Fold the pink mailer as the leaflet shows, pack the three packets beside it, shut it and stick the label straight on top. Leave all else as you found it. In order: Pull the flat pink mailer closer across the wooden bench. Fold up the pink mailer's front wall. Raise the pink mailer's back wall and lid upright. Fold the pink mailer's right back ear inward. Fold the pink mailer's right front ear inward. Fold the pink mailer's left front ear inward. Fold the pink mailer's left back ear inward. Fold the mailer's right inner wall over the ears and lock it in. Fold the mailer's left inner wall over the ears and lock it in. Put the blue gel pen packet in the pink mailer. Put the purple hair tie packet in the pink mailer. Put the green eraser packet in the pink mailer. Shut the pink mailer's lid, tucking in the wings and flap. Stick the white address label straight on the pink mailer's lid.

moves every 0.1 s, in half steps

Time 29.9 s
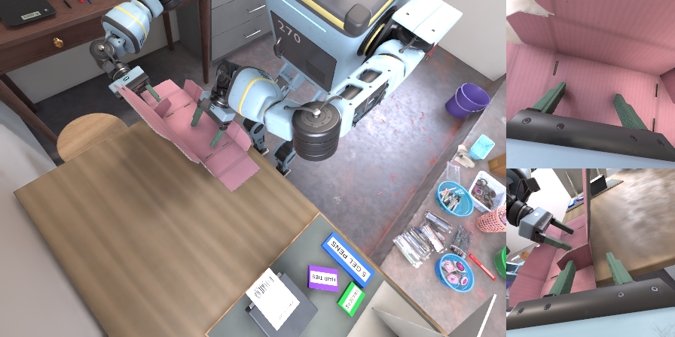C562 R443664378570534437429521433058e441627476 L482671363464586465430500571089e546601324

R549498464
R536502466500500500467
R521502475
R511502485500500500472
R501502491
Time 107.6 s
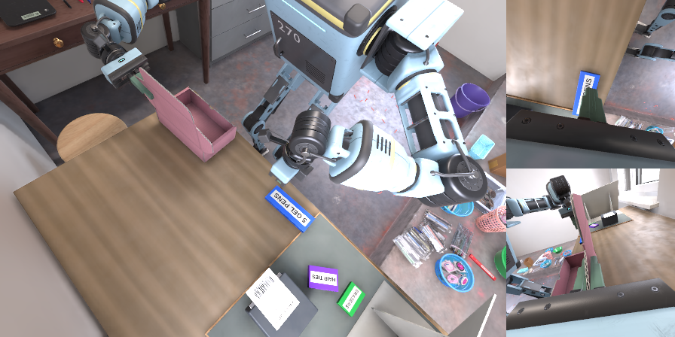C562 R449636369574518435433509426003e439621475 L541647316500600500568500573006e615601301

L541526457500498500540
L542534460
L536536466500500500533
L529540471
L521542480500500500523
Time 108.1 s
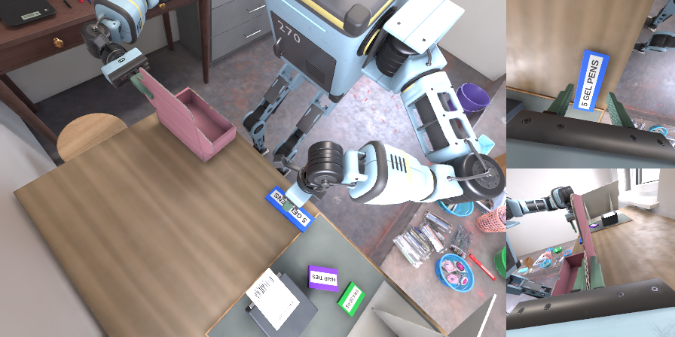C562 R449636369574518435433509426003e439621475 L551657306500600500567500574067e627602303

L512546488
L506552494
L503560499
L502552501500500500495
L500530500
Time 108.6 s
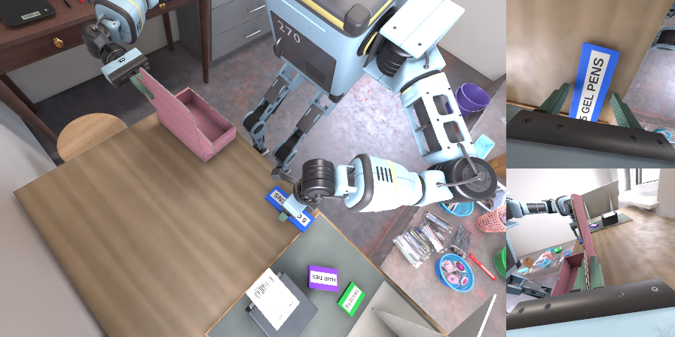C562 R449636369574518435433509426003e439621475 L552671305500600501567500574072e628607305

L500512500500500500495
L499502502500500500495
hold
L500498500500500500495
hold
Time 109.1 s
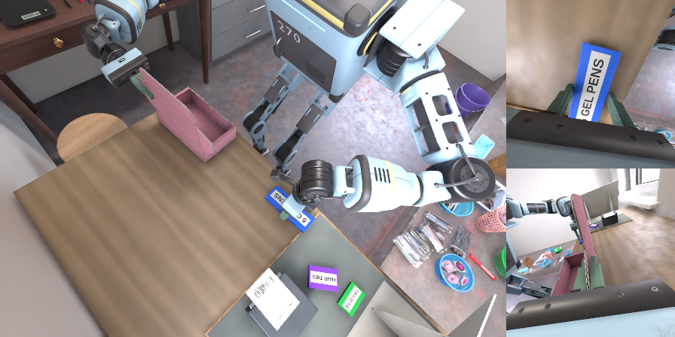C562 R449636369574518435433509426003e439621475 L552671305500600501567500574062e628607305

L500500500500500500495
hold
L500500500500500500495
hold
hold
L500500500500500500495
L500500500500500500495
L500500500500500500504
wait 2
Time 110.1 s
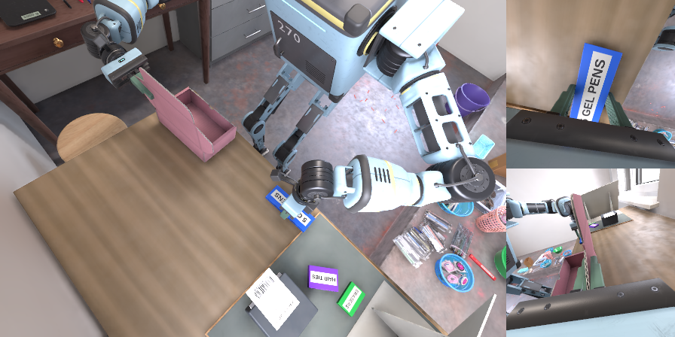C562 R449636369574518435433509426003e439621475 L552671305500600501567500574054e628607305

L498462499e500480496
L498426499
L497418501
L496428502
L489442510
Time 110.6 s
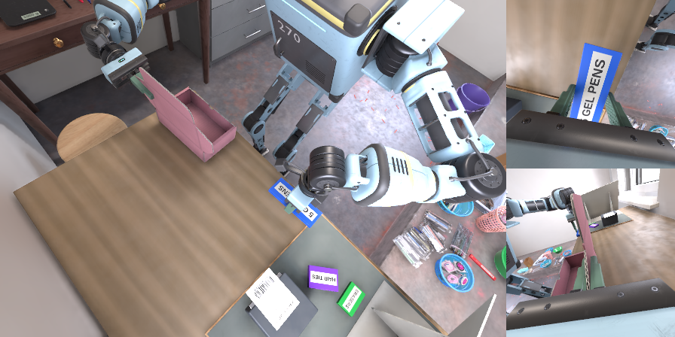C562 R449636369574518435433509426003e439621475 L551655305500600500567500574054e628601304

L479456520500498500500
L454464543
L429470565
L417484579e396508488
L409494588e385508495
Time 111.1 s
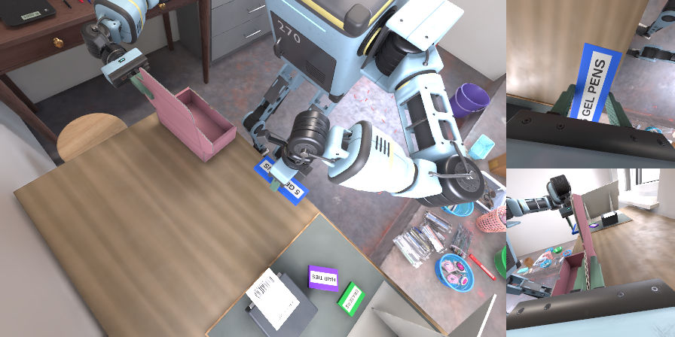C562 R449636369574518435433509426003e439621475 L537646319500600500567500574054e611602301

L407500592500498500500e380510504
L406500593
L406500593
L405500591
L400502588
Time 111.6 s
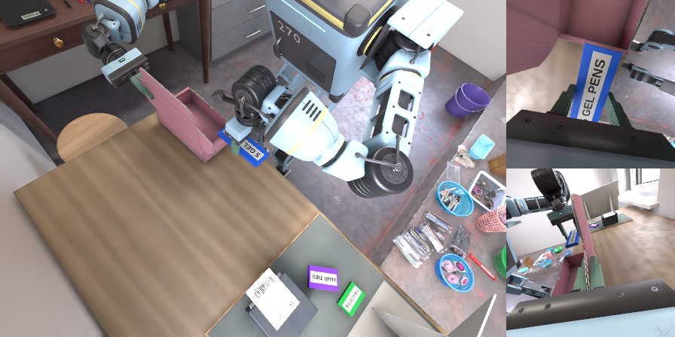C562 R449636369574518435433509426003e439621475 L511646344501600500566499575054e576605306

L398504584501500503500
L397508581
L402512577e400494571
L417520567
L436530553
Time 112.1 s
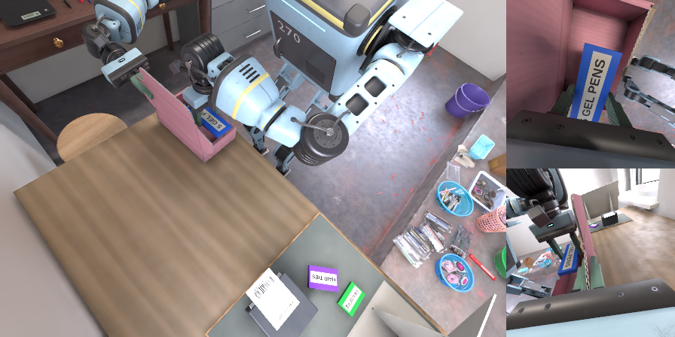C562 R449636369574518435433509426003e439621475 L484649365501600500566500575054e548605324

L458544536
L476554518
L489560507
L497560501
L501560498
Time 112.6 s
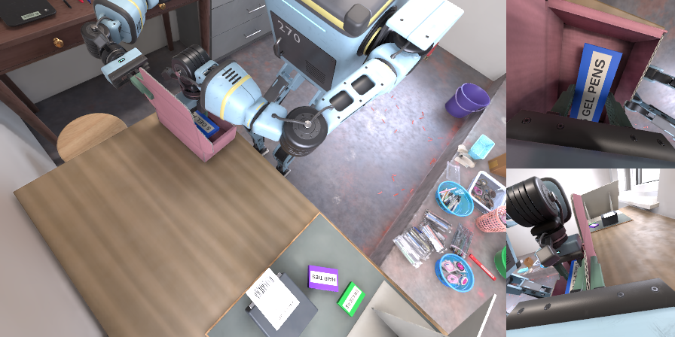C562 R449636369574518435433509426003e439621475 L477664370500600500566500575054e543612331

L503554499
L500532500
L500510500
hold
L501500498498500499500
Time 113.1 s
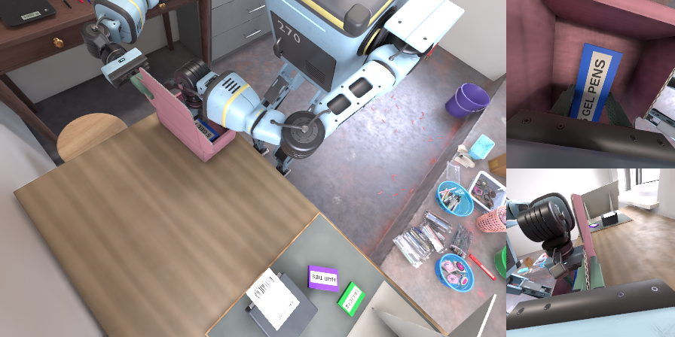C562 R449636369574518435433509426003e439621475 L477671370500600501566500575054e544616332

L501502498498500499518
hold
L500500500
hold
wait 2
L500498500
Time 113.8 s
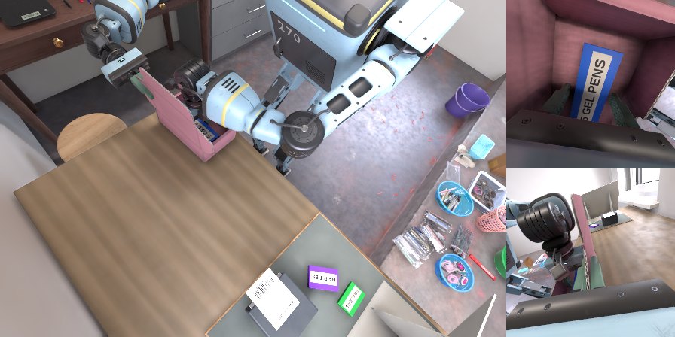C562 R449636369574518435433509426003e439621475 L478671370500600500566500575072e544616332

L500484500
L500464500e497478494
L500434500e494462490
L501412498e494454487
L511420493
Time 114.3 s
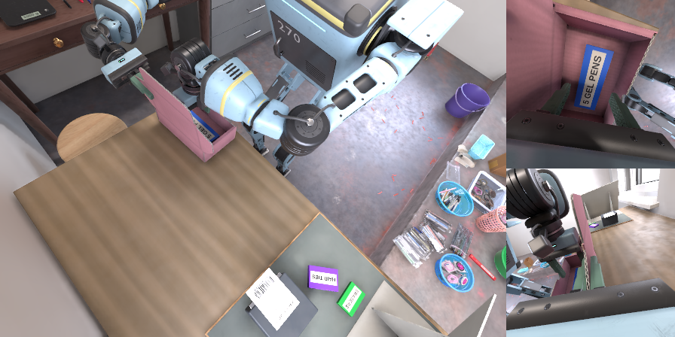C562 R449636369574518435433509426003e439621475 L478656370500600500566500575072e543609330

L526440483
L549458464
L571474446500498500500
L590484430500494500500
L600492420501492498500e602500428
